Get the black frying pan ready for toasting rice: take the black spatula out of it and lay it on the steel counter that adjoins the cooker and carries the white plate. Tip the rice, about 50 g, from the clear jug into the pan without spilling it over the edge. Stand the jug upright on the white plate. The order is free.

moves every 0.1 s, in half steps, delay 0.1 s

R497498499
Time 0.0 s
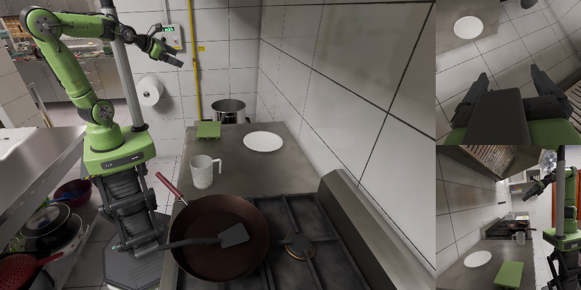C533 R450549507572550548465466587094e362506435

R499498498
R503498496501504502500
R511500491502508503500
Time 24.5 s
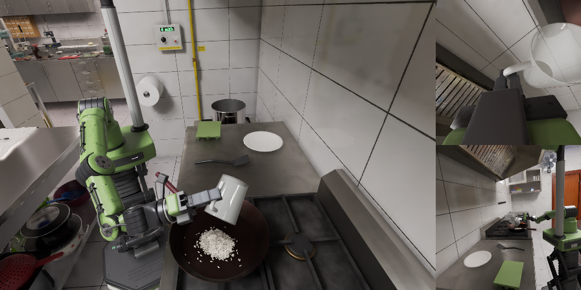C533 R494605352596477515512584552011e397604380

R499494507495502498500
R498492513490504499500
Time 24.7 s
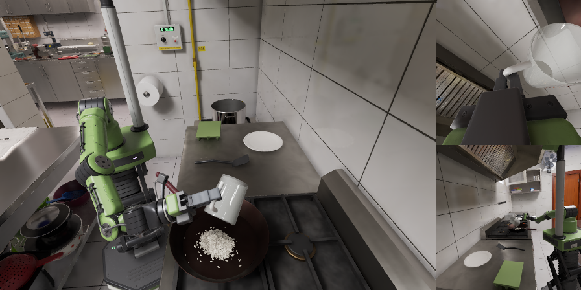C533 R495605353596477515513585551011e396604379

R497486520482506501500
R496484525474506503500
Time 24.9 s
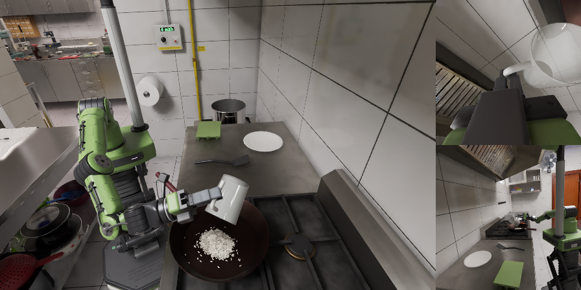C533 R495605354596477514514587548011e395598378

R498482533467508502500
R500482541464508502500
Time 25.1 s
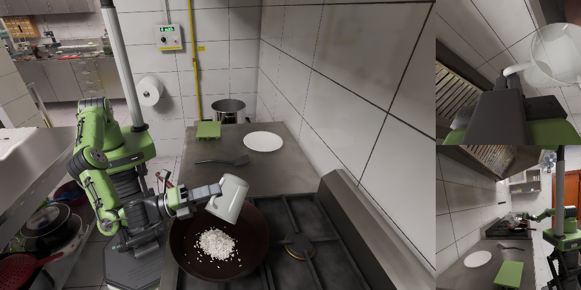C533 R495603357597480514514593534011e395590377

R503482551463506500500
R505484559462506501500
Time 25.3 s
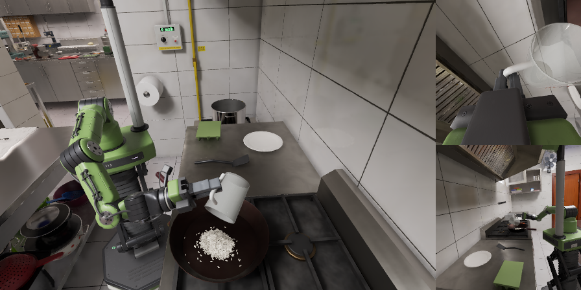C533 R495602361598482513514596524011e395583377

R509484569462504501500
R514484577462504501500
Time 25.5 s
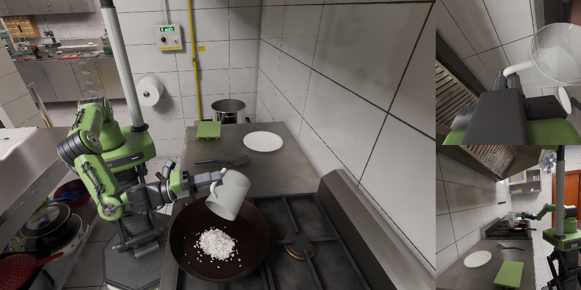C533 R496601367598484513514598510011e397576378

R517488587462502501500e519454514
R520490597461500499500e518462515
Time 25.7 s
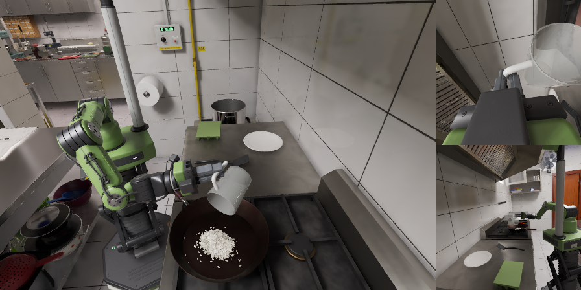C533 R498600375598487514514599496011e399570379

R522492605461498499500e530468520
R524496608463498500500
